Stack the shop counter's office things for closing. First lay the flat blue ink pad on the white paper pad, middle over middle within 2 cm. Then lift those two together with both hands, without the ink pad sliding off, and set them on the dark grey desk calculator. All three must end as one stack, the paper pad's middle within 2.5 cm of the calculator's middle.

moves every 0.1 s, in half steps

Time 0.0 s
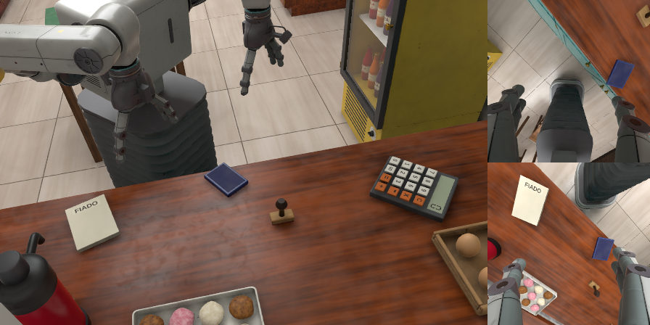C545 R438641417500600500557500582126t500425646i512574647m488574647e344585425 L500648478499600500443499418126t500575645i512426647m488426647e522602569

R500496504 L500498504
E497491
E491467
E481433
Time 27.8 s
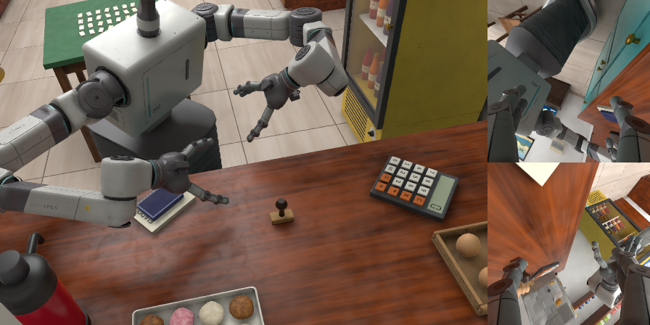C545 R471675422571549551475450583126t500427645i512572647m488572647e336656410 L488674473425565512519539410126t500573646i512428647m488428647e535657558

R532470456550548483500 L475504492536458536500
R519474443553550486500 L474506491538458536500
R509476437554548489500 L474504489538460536500
R498480438554542489500 L476504490538462538500
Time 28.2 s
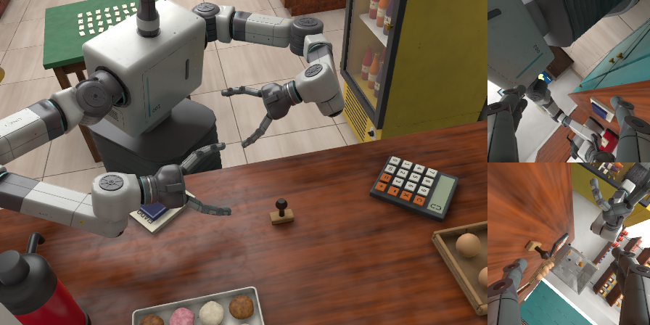C545 R475670410589527538494425566126t500427645i512572647m488572647e331651415 L483675470410543504529566430126t500573646i512428647m488428647e536668561

R493486439559540488500 L474504489540460539500
R492492442561538489500 L472502488540460539500
R492494449563534490500 L472500488540462539500
R491496457566530491500 L472500488541464540500
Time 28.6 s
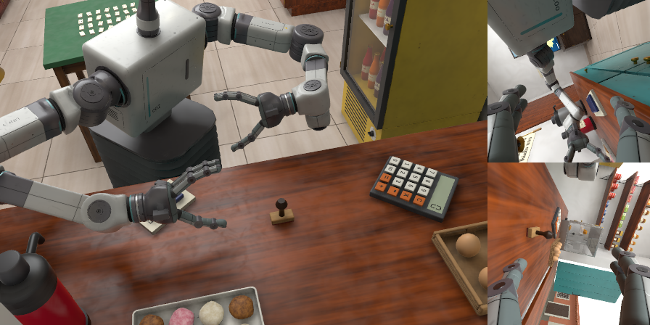C545 R473668394599504516501402519126t500427645i512572647m488572647e326652418 L476675466403514482519593468126t500573646i512428647m488428647e537678570

R493500464566526491500 L472500488540464539500
R497502472568522492500 L472500488540466539500
R501502479573518491500 L471500486541466541500
R504502489570514492500 L470500483540466539500
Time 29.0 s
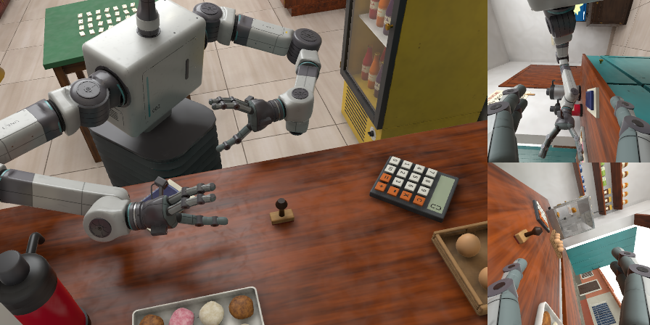C545 R473669388600493500494406467126t500427645i512572647m488572647e324656420 L470675462409494458494600500126t500573646i512428647m488428647e537687579

R506504496572510495500 L469502481541466539500
R507506504572506499500e504516495 L467504480543466540500
R506510508572504506500e503512497 L465506478544466538500
R493516508571502516500 L463508473545466536500
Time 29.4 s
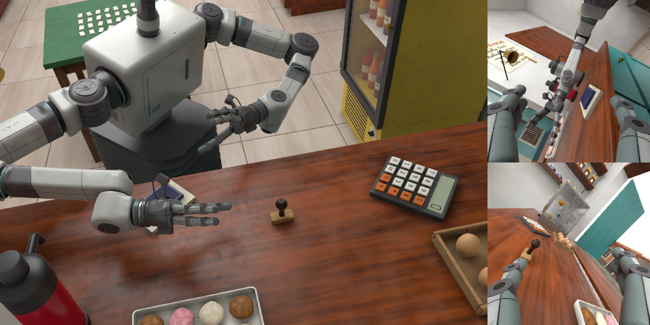C545 R474671388600495493492431428126t500427645i512572647m488572647e324659420 L464676457423488437466591524126t500573646i512428647m488428647e535694585

R475526506567500527500 L462512470545466534500
R448526499554498540500 L460512467547466531500
R420522494543498548500 L458514462549466529500
R401508500530494548500 L459512459550466528500
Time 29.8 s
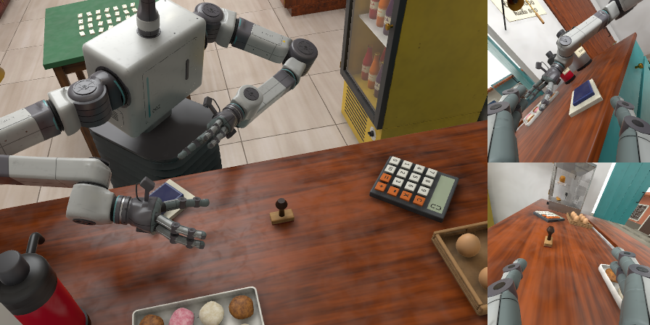C545 R461678388596529498507470405126t500427645i512572647m488572647e318658427 L455681447446500416434563542126t500573646i512428647m488428647e533697579

R388502512520488547500 L460514457552466528500
R389498534515482537500 L463512454550468526500
R393502552514476528500 L464514452550470526500
R409514562511472517500e469520548 L469514454547474522500
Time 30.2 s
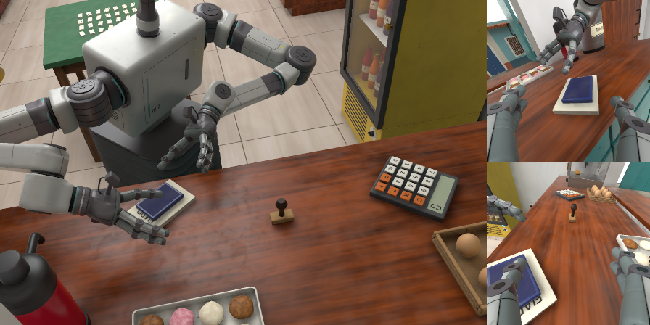C545 R437680396585550516526485405126t500427645i512572647m488572647e309659439 L447685436463525410415530543126t500573646i512428647m488428647e530693561

R425530565510472508500e474524544 L472516457544476519500
R449540557508476501500 L478516465537480515500
R471544547507480498500 L486518474530486510500
R486536533504486499500 L491514482521490505500
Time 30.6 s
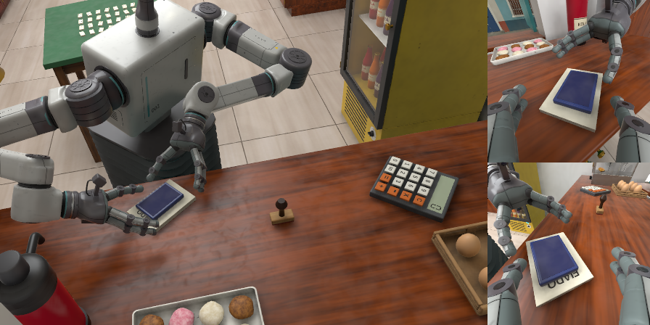C545 R427689408581549532541491409126t500427645i512572647m488572647e304663448 L443690429471545415407510537126t500573646i512428647m488428647e525687546

R492524523503490499500 L496508488514494503500
R495510513 L497500497506496500500
hold
hold
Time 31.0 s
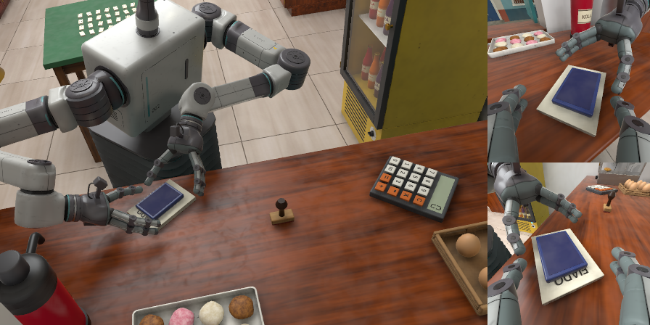C545 R426691410580548535544492411126t500427645i512572647m488572647e304663449 L442691427473548417406508534126t500573646i512428647m488428647e524685542

hold
L499498502
hold
R499496502 L499496504
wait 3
R498502499 L498502499
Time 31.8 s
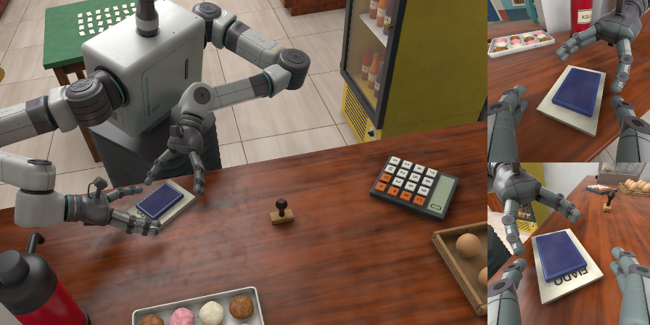C545 R426691409580548535544492411126t500427645i512572647m488572647e304663449 L442691427473548417406508534126t500573646i512428647m488428647e524685542

R497506497t500501500m500499500 L497508497
R498510499i500499500 L496512499t500496501i500503501m500503501
R499512502t500503500i500497500m500497500 L499514502t500498500i500502500m500502500
R499510502t500503501i500497501m500498501 L499512504t500497501
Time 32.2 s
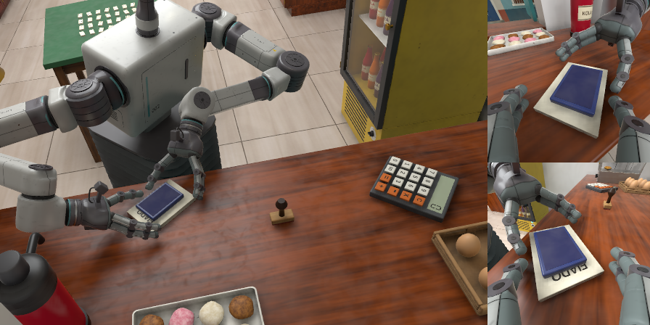C545 R426694409580548535544492411125t500428646i512571647m488570647e304663448 L442694427473548417406508534123t500570646i512430647m488430647e523687542

R499508502t500508502i500494502m500494502 L499510504t500493502i500505501m500505501
R499504504t500504500i500496500m500496500 L499506502t500497499i500503499m500503499
R499502504t500502500i500498500m500498500 Li500503499m500503499
R499500502t500508502i500494501m500494501 Lt500501499i500500499m500500499
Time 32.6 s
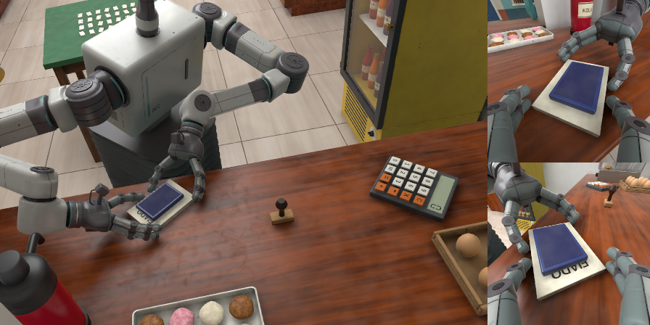C545 R426696409580548535544492411114t500434646i512565648m488565648e304663449 L442696427473548417406508534115t500567646i512434647m488434647e523688542

Rt500499499i500502499m500502499 L499498504t500492502i500507502m500507502
Rt500505501i500497501m500496501 Lt500499500i500502500m500502500
Rt500508501i500494501m500494501 Lt500495501i500506501m500506501
Rt500516502i500487502m500487502 Lt500490501i500508501m500509501
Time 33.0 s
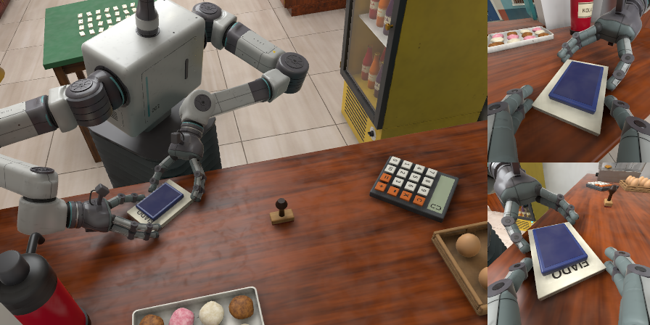C545 R426696409580548535544492411107t500437647i512561649m488562648e304663448 L442696427473548417406508534108t500563647i512439648m488438647e522689542

Rt500517501i500488501m500487501 Lt500483502i500513502m500514502
Rt500517501i500490500m500486501
R499498502498500499500i500494500m500484501 Lt500484501i500510500m500517501
Rt500517500i500495499m500482501 Lt500484500m500518501
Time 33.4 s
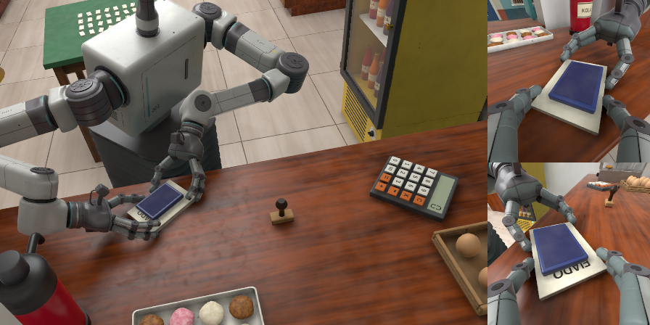C545 R426696409580548536545492411099t500440647i512549649m488563647e304663448 L442696427473548417407508535097t500559647i512452649m488438647e523689542

R499496502t500518500i500495499m500480501 Lt500483500i500505499m500520501
Rt500519500i500495499m500479501 Lt500482500i500505499m500523501
Rt500520500i500496499m500477501 Lt500482500m500521501
Rt500514500i500502499m500483501 Lt500488500i500498499m500516501
R499490502t500510500i500506499m500486501 L502490505t500493500i500493499m500513501
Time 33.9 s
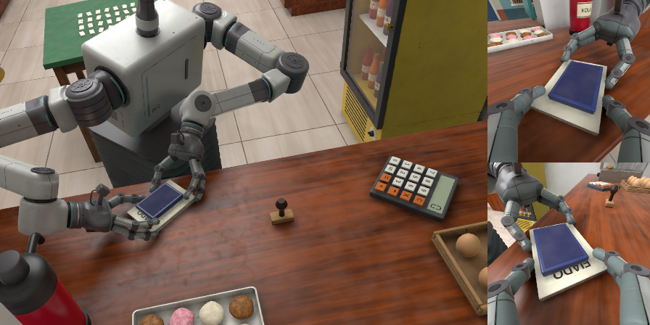C545 R426696409580548536545492411096t500440646i512545648m488563646e304663448 L442696427473548417407508535095t500559646i512456648m488438646e523688542

R499482502t500507501i500508500m500488502 L503482503t500495500i500492499m500511501
R504472501t500506501i500508500m500490501 L507472504t500496501i500493500m500509501e507480498
R512464502t500505501i500506500m500492501 L513466506t500495501i500494500m500508501e511474499
R524460504t500505501i500505500m500493501 L525460506500498500500t500496501m500507501e514472507
